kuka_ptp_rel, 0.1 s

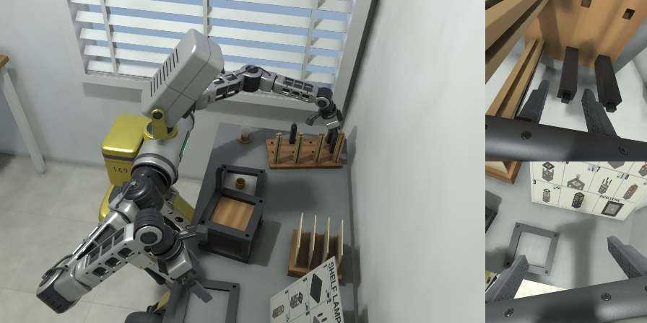R joints 110 116 -62 133 -74 101 -10, 249 -419 333, 50 0 -87, 43 -87 25, 110. L joints 85 49 -92 57 81 -60 23, 629 437 114, 41 9 -91, -22 98 0, 46. Torso joints 304. Base. Camera 381 -923 1245, -7 71 -70, 99 14 5

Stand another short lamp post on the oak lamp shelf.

L: PTP_REL {A1 -0.04, A2 -0.02, A3 -0.01, A4 -0.03, A5 -0.01, A6 0.05, A7 0.00}
